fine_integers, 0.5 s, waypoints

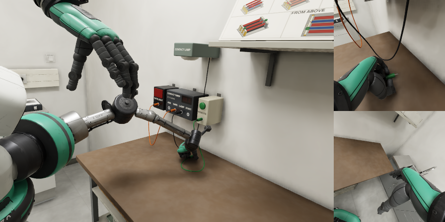R 361 50 463, 0 0 -100, 100 0 0, 96, tips 15 -12 123, 21 106 124, 4 106 125, -13 107 122, -28 104 102. L 491 718 5, 29 36 -88, 76 -65 -1, 9, tips 17 -29 105, 18 -64 107, 6 -44 74, -10 -40 65, -21 -40 59. Base. Camera 554 -296 531, -19 94 -27, 98 21 5
36138,5005,46310,-22203,-22209,11,9600,1493,-1202,12307,2112,10563,12425,394,10632,12533,-1256,10667,12163,-2815,10435,10224,49135,71796,516,-25960,-11983,-6356,922,1708,-2946,10540,1774,-6380,10685,609,-4357,7368,-984,-4023,6519,-2129,-3961,5903,0,0,0

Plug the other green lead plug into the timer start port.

36130,5009,46293,-22204,-22210,7,9600,1492,-1200,12307,2113,10562,12425,393,10631,12533,-1256,10666,12164,-2816,10434,10224,48696,72109,-867,-25957,-11984,-6353,1065,1806,-2920,10646,1767,-6535,10790,619,-4325,7348,-995,-4045,6596,-2104,-3914,5923,-3,-1,0
